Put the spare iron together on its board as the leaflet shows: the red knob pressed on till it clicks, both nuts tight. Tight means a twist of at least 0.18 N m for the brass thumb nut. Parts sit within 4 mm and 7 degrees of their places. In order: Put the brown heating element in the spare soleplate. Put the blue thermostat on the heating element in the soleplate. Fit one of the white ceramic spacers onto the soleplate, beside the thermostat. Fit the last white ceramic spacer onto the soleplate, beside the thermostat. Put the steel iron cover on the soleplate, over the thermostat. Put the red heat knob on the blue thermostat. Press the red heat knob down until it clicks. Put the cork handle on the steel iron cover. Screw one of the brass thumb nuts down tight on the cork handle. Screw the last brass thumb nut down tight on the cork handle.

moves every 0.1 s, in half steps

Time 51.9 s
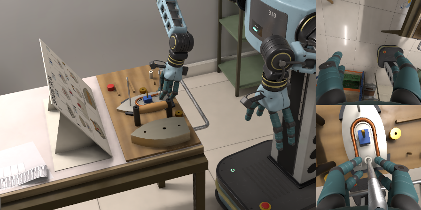C537 R492753604471596499489497599026t519479631i519521631m481521631r481479631e497668674 L559695479500600500456500590112t519566631i519434631m481434631r481566631e632661491

hold
R501480502
R501456502e505478505
R499420502e510460517
R499390502t500499500i500502500m500502500r500498500e515448523
R499368502e518444526
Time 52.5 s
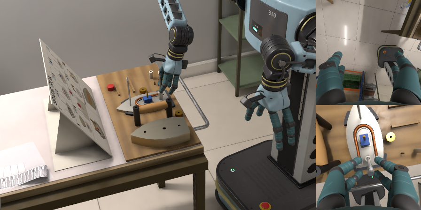C537 R492743604471596499489498599027t519478631i519521631m481521631r481479631e498664676 L559695479500600500456500590112t519566631i519434631m481434631r481566631e632661491

R501356504e521444529
R499366512500502500500e522452533
R495390528500504500500e523464539
R488438551500510500500
R482486576500516500500
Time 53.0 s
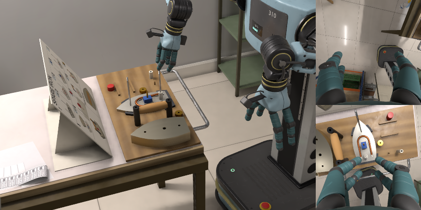C537 R491721607471596499491498600029t519478631i519523631m481523631r481477631e503656683 L559695479500600500456500590112t519566631i519434631m481434631r481566631e632661491

R475532599498526499500
R471560616498534499500
R469578624498538499500
R471584625498538501500
R473586617498534501500
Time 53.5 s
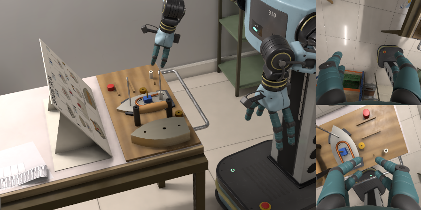C537 R486730627471596503510500599029t519478631i519523631m481523631r481477631e509665701 L559695479500600500456500590112t519566631i519434631m481434631r481566631e632661491

R476584605499530502500
R483576580500520500500
R489564557
R494544531
R498524516
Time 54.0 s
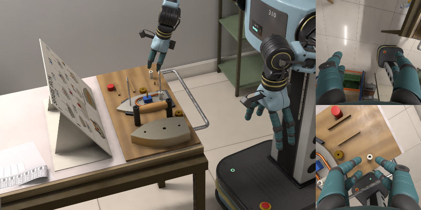C537 R482744642472596506523500597029t519478631i519523631m481523631r481477631e516673711 L559695479500600500456500590112t519566631i519434631m481434631r481566631e632660491

hold
hold
hold
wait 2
R502514501
R502530501
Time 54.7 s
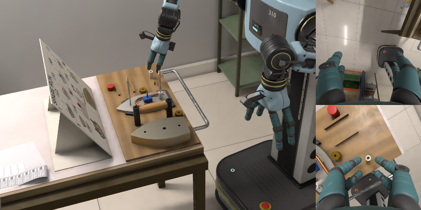C537 R482745643472596507523500597029t519478631i519523631m481523631r481477631e517673711 L559695479500600500456500590112t519566631i519434631m481434631r481566631e632660491

R502544501
R501548502
R501544502e491516494
R501536502e491518494
hold
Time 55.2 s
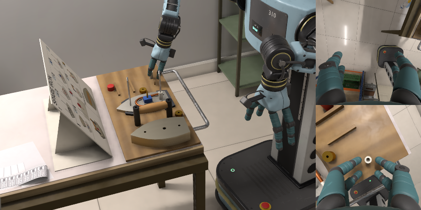C537 R482754643472596507523500597029t519478631i519523631m481523631r481477631e515676709 L559695479500600500456500590112t519566631i519434631m481434631r481566631e632661491

R502512501
R502504501499500502500
Rt500505500i500495500m500495500r500506500
hold
Rt500505500m500495500
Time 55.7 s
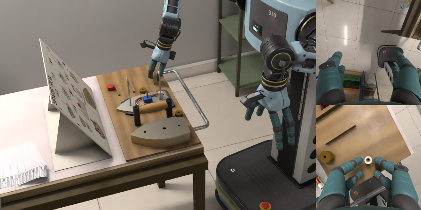C537 R482755643471596507524500597023t519481631i519520631m481520631r481481631e515676709 L559695479500600500456500590112t519566631i519434631m481434631r481566631e632661491

Rt500505500i500495500m500495500r500506500
Rt500505500i500495500m500495500r500506500
Rt500505500i500495500m500495500r500506500
Rt500506500i500495500m500495500r500506500
Rt500500499i500501500m500495500r500506500
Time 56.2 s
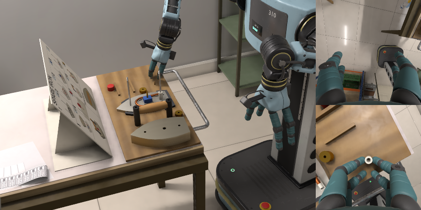C537 R482755643471596507524500597012t519487632i519515631m481513631r481489631e515676709 L559695479500600500456500590112t519566631i519434631m481434631r481566631e632660491

Rt500500499i500501500m500495500r500506500
Rm500495500r500505500
Rm500495500
Rt500501500i500497499m500498499r500502499
Rt500505498i500492497m500494497r500507496
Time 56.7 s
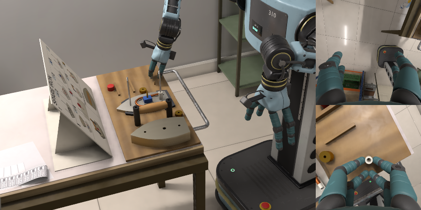C537 R482755643471596507524500597014t519486631i519516631m481508632r481494632e515676709 L559695479500600500456500590112t519566631i519434631m481434631r481566631e632660491

Rt500508497i500487495m500490494r500512494
Rt500509497i500486495m500488494r500513494
Rt500508497r500512494
Rr500512494
hold
hold
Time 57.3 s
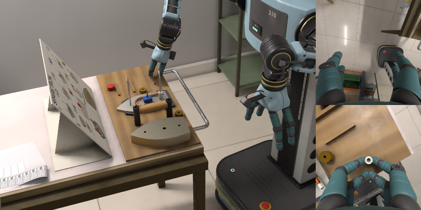C537 R482755643471596507524500597010t519488631i519514631m481507630r481496631e515676709 L559695479500600500456500590112t519566631i519434631m481434631r481566631e632660491

R501480502
R499460498500502500500
R491436479500508500500
R481422456500518500500
R468414425500538500500
